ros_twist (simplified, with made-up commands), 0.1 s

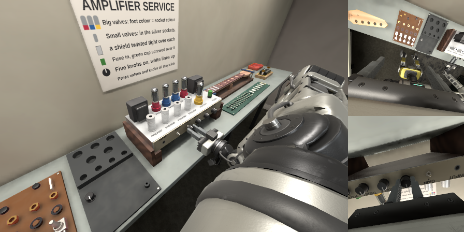R 326 -437 88, 100 -9 0, 9 100 0, 24. L 373 155 578, 0 0 -100, 0 -100 0, 110. Base. Head -48 38. Camera 98 -64 497, 53 -59 -61, -74 -67 0

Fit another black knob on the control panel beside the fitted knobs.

right_twist: {linear: {x: 0.033, y: 0.000, z: 0.002}, angular: {x: 0.00, y: 0.00, z: 0.00}}
right_gripper: {position: 0.000}
left_twist: {linear: {x: 0.000, y: 0.000, z: 0.000}, angular: {x: 0.00, y: 0.00, z: 0.00}}
left_gripper: {position: 0.110}
cmd_vel: {linear: {x: 0.000, y: 0.000}, angular: {z: 0.00}}
head: {pan: 0.00, tilt: 0.00}
